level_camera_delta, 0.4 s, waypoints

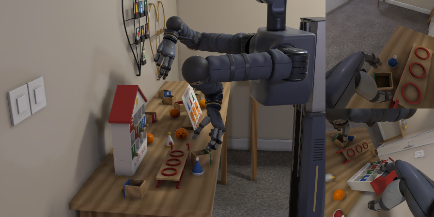R -18 355 1677, -42 91 -3, 7 0 -100, 73, tips 15 3 125, 24 90 126, 6 91 126, -10 41 66, -21 39 59. L 127 581 1470, -56 81 -17, -56 -22 80, 72, tips 15 -3 125, 24 -90 126, 7 -90 126, -10 -41 64, -21 -39 58. Base. Camera 667, -1 29 96, 100 4 0

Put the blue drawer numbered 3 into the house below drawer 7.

R500500500500500500501t500500500i500500500m500500500r500500500l500500499 L494472497516459529499t500501500i500500500m500500500r500500502l501500501 B500500500
